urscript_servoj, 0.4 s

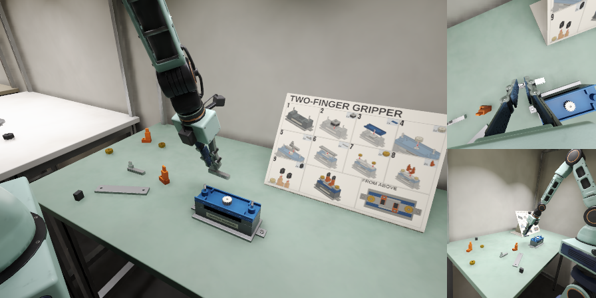R joints -10 25 2 130 -45 0 43, 498 105 107, 41 10 -91, 24 -97 0, 17. Torso joints 428. Base. Camera 123 -346 460, 60 65 -47, 74 -67 1
servoj([-0.1775, 0.4391, 0.0369, 2.2716, -0.7892, -0.0039, 0.7518])
rq_move(223)
set_torso([0.428])
set_base([0.000, 0.000, 0.0000])

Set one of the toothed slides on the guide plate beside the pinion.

servoj([0.3756, 0.3750, 0.4191, 2.3769, -0.9021, 0.0144, 0.5701])
rq_move(241)
